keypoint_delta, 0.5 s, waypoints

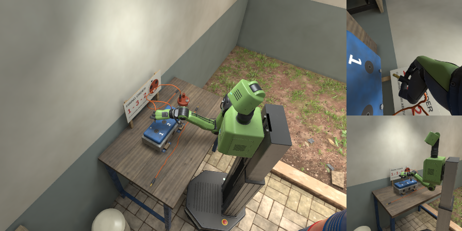R -115 1188 931, -54 66 52, -84 -39 -38, 3, tips 18 34 106, 18 58 107, 6 46 62, -10 44 55. Base. Camera 1389, 1 78 62, 100 -1 0

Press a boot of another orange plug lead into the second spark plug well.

R544513499469441530479449525t501508496i502490495m500500500r500499501 B500500500
